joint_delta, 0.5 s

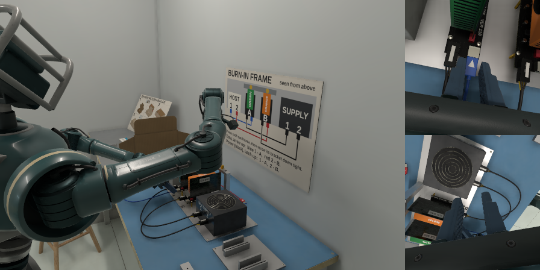R joints 99 24 -82 65 -88 105 117, 565 -163 289, -1 -1 -100, -97 -26 1, 26. L joints 71 34 -94 88 -139 45 55, 606 107 47, 62 -23 -75, -34 -94 1, 19. Torso joints 420. Base. Camera -122 -772 669, 69 66 -31, 69 -72 0

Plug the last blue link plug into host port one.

R499501500502500499501500 L523562500613490548530499 T501 B500500500
